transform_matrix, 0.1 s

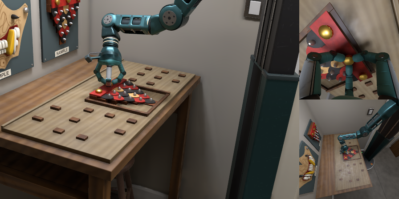R 472 -113 49, 0 0 -100, 5 -100 0, 22, tips 0 -20 135, 16 9 135, -16 9 135. Base. Camera 336 1295 601, -2 -92 -39, -100 -1 7
matrix: 0.999 0.051 0.001 0.472 0.051 -0.999 0.003 -0.113 0.001 -0.003 -1.000 0.049; gripper: 0.022; thumb: 0.000 -0.020 0.135; index: 0.016 0.009 0.135; middle: -0.016 0.009 0.135
base: 0.000 0.000 0.000

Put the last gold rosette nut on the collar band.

matrix: 0.999 -0.045 0.001 0.471 -0.045 -0.999 0.003 -0.112 0.001 -0.003 -1.000 0.048; gripper: 0.007; thumb: 0.000 -0.013 0.131; index: 0.006 0.001 0.127; middle: -0.006 0.002 0.128
